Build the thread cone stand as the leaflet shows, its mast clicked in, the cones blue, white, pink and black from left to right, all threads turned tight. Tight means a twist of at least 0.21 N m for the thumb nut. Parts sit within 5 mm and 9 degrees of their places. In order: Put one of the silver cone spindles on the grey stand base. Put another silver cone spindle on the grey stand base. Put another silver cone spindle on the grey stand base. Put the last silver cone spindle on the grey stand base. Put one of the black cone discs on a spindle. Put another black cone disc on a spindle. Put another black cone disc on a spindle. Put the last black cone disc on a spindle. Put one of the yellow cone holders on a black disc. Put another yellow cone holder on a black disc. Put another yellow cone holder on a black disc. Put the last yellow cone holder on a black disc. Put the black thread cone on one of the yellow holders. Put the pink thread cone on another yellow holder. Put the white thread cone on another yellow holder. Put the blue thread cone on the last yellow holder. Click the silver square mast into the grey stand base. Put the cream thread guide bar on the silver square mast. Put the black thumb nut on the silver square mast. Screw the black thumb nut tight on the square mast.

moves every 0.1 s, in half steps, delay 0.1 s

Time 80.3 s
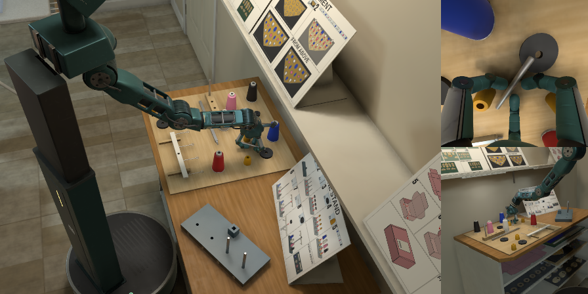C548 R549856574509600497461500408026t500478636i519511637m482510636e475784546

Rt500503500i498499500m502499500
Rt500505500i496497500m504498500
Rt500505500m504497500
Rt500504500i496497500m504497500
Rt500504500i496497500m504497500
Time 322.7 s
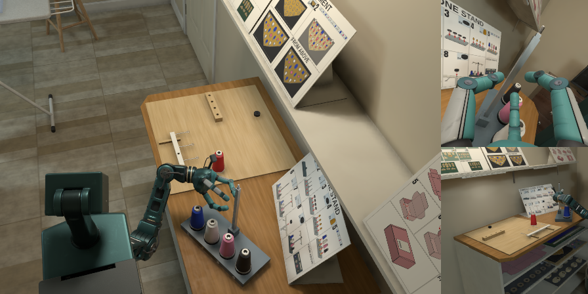C548 R519807471572500430430498428044t500469652i526515652m474515652e446844447

R511520595502480530500
R520522592502478533500
R517520589502478533500
R510518588502478533500
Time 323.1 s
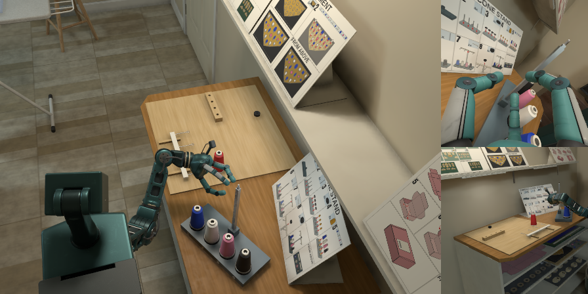C548 R519811490579514440441487420046t500468652i527516652m473515652e447836457

R504514588502476533500
R497512583502476533500
R493510582502476533500
R485508578503476534500
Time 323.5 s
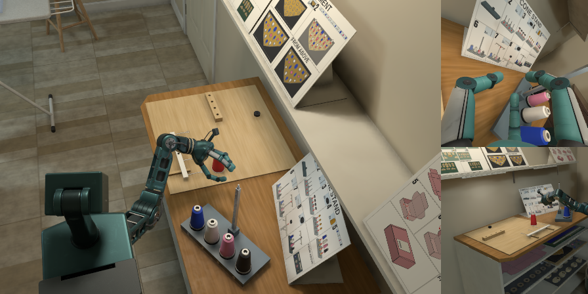C548 R521815509582533453459476412046t500468652i527516652m473515652e449825466

R481504574503476534500
R475500571502478533500
R471498567500478534500
R464496563500476534500
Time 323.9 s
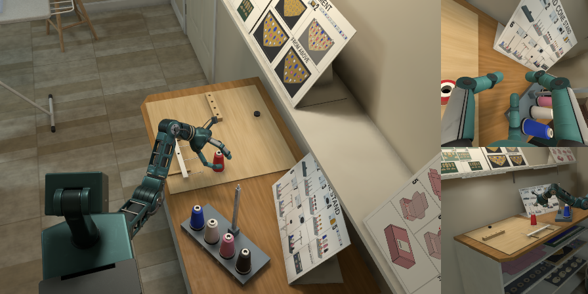C548 R517817525578552466480469407046t500468652i527516652m473515652e451813473

R461492557502476533500
R457486553502478533500
R453484549502478533500
R448482544502478533500
